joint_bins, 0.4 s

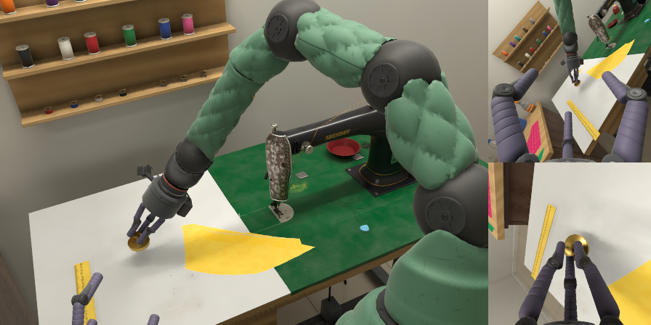R joints 22 36 26 83 70 15 84, 645 -267 76, 53 34 -78, 13 -94 -31, 17. L joints 17 24 29 109 80 68 -3, 459 27 268, 22 -97 -7, -94 -19 -29, 102. Torso joints 238. Camera 119 334 793, 32 -75 -58, -93 -35 -6

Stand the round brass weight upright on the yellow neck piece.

130 121 133 131 132 128 122 1 128 128 128 128 128 128 128 255 128
